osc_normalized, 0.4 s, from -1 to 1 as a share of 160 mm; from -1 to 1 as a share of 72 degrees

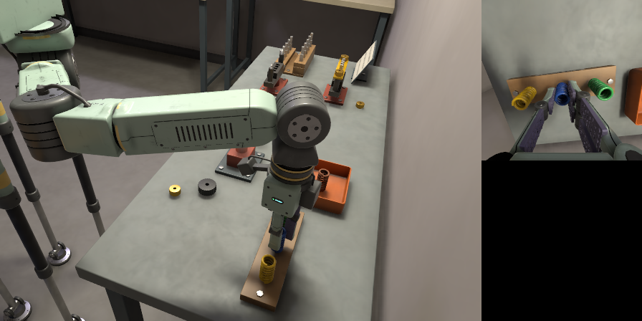R 804 -243 907, 0 0 -100, 27 96 0, 22. Base. Camera 799 -657 1394, -13 77 -63, 98 21 5

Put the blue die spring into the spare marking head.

[-0.011, 0.025, 0.333, 0.000, 0.000, 0.000, 1.00, 0.000, 0.000, 0.000]
